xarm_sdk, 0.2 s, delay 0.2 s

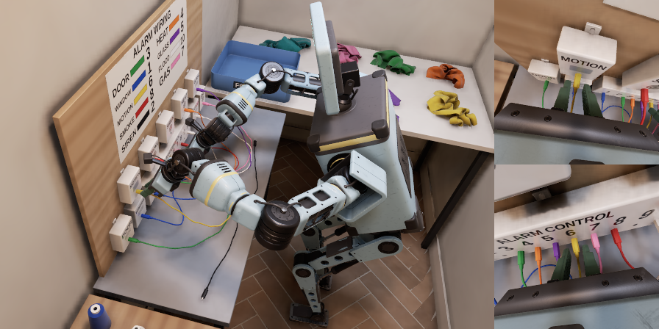R 663 69 885, 64 -1 -77, -1 -100 0, 23. L 662 390 1021, 64 1 -76, 1 -100 -1, 23. Base. Camera 248 1186 1975, 11 -72 -69, -97 -22 9
right.set_servo_cartesian([662.7, 69.2, 884.6, -180.0, -39.7, -0.8])
right.set_gripper_position(178)
left.set_servo_cartesian([662.1, 390.3, 1020.7, -179.4, -40.1, 0.0])
left.set_gripper_position(178)
base.move(0.0, 0.0, 0.0)

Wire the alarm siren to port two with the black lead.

right.set_servo_cartesian([597.8, 58.2, 906.1, -180.2, -39.8, -12.9])
right.set_gripper_position(154)
left.set_servo_cartesian([597.5, 401.4, 1035.5, -179.6, -40.3, 12.4])
base.move(0.1, 0.0, 0.0)
